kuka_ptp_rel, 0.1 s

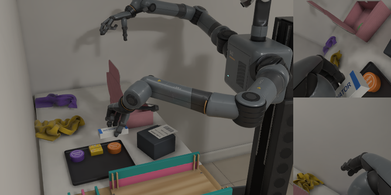R joints 80 99 -60 106 102 -44 23, 637 -314 380, 28 27 -92, 92 19 34, 96, tips 17 -13 122, 29 106 123, 6 107 125, -13 40 67. L joints 61 64 -54 94 96 -50 -45, 680 179 136, 34 3 -94, -25 97 -6, 31, tips 16 -21 124, 25 -68 125, 6 -69 124, -13 -42 57. Torso joints 587. Base. Camera 723 1223 736, -14 -90 -41, -99 16 0

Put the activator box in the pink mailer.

R: PTP_REL {A1 -0.14, A2 0.03, A3 -0.08, A4 0.07, A5 -0.04, A6 0.21, A7 -0.02}
L: PTP_REL {A1 -0.41, A2 1.53, A3 -0.53, A4 4.98, A5 -2.49, A6 1.01, A7 4.32}
L: GRIP(16.4)
SET_torso({t1 1.3})
